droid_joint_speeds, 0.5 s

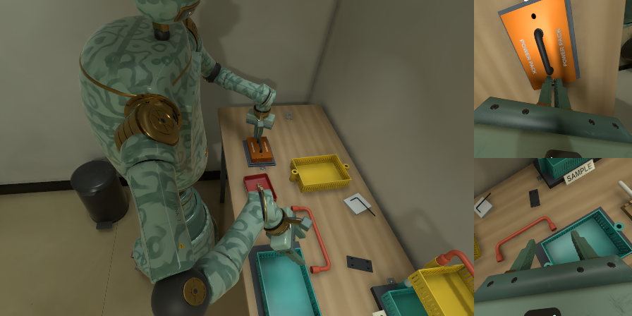R joints 52 70 -80 130 42 -81 -71, 434 -322 141, 63 -13 -77, -19 -98 1, 69. L joints 21 41 -39 116 85 -122 158, 354 235 51, 0 -1 -100, -94 35 0, 7. Torso joints 389. Base. Camera 209 -665 861, 5 68 -73, 100 0 7

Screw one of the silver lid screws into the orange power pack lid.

[0.00, 0.00, 0.00, 0.00, 0.00, 0.00, 0.00, 0.37, 0.00, 0.00, 0.00, 0.00, 0.00, 0.01, 0.00, 0.80, 0.000, 0.000, 0.000, 0.000]
